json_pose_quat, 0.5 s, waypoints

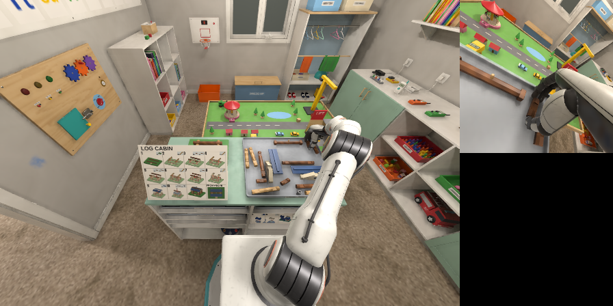R 778 -391 29, 0 0 -100, 99 -13 0, 52, tips 21 30 177, 34 103 178, 9 103 178, -14 57 90, -30 56 81. Base. Head 0 48. Camera 21 155 774, 67 0 -74, 0 -100 0
{"arm": {"position": [0.778, -0.391, 0.029], "rotation": [0.002, -0.751, -0.661, 0.002], "gripper": 0.052, "thumb": [0.021, 0.030, 0.177], "index": [0.034, 0.103, 0.178], "middle": [0.009, 0.103, 0.178], "ring": [-0.014, 0.057, 0.090], "little": [-0.030, 0.056, 0.081]}, "base": [0.000, 0.000, 0.000], "head": [0.001, 0.837]}

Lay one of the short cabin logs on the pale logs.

{"arm": {"position": [0.778, -0.391, 0.048], "gripper": 0.037, "thumb": [0.022, 0.040, 0.175], "index": [0.033, 0.098, 0.177], "middle": [0.009, 0.098, 0.177], "ring": [-0.014, 0.058, 0.084], "little": [-0.030, 0.058, 0.076]}, "head": [-0.001, 0.836]}
